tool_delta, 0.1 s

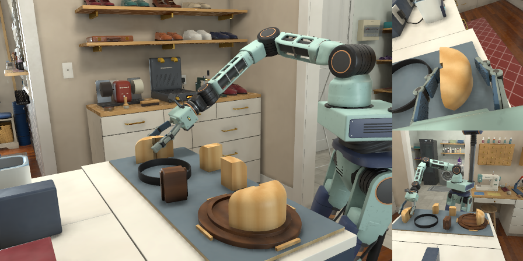R -168 317 1144, -73 55 -40, -48 -1 88, 83. Camera 1259, -1 23 97, 100 4 0

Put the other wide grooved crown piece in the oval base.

R495500502500500500500
